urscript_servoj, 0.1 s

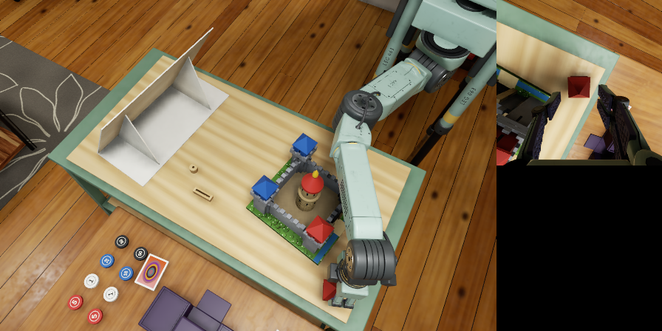R joints 17 103 -88 52 -80 100 -84, 877 116 105, 0 0 -100, 87 50 0, 63. Torso joints 601. Base. Camera 1131 49 985, -38 -29 -88, -61 79 0
servoj([0.2888, 1.8055, -1.5395, 0.9046, -1.4006, 1.7382, -1.4600])
rq_move(122)
set_torso([0.601])
set_base([0.000, 0.000, 0.0000])

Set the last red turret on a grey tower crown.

servoj([0.2921, 1.8001, -1.5414, 0.9120, -1.4028, 1.7316, -1.4563])
